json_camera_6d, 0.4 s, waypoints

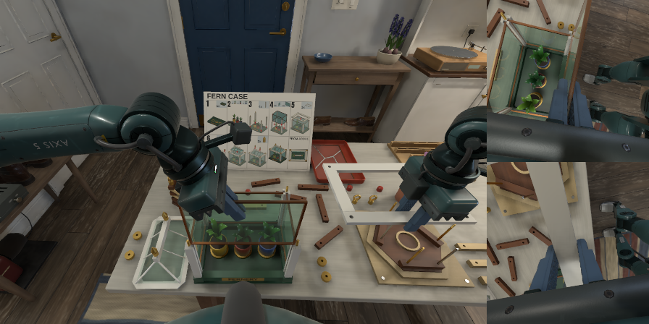R 330 114 454, 0 75 66, 0 66 -75, 26. L -10 87 399, 49 65 59, 0 67 -74, 4. Base. Head 0 42. Camera 634, 0 -74 -67
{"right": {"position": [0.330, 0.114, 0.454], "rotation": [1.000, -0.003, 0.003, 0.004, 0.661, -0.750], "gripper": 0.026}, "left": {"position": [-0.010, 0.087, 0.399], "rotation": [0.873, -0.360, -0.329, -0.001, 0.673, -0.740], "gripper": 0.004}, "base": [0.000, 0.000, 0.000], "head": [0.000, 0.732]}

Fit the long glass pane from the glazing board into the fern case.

{"right": {"position": [0.330, 0.113, 0.453], "rotation": [1.000, -0.003, 0.003, 0.004, 0.669, -0.743], "gripper": 0.018}, "left": {"position": [-0.009, 0.092, 0.403], "rotation": [0.872, -0.361, -0.330, -0.001, 0.673, -0.740], "gripper": 0.002}, "base": [0.000, 0.000, 0.000], "head": [0.001, 0.732]}
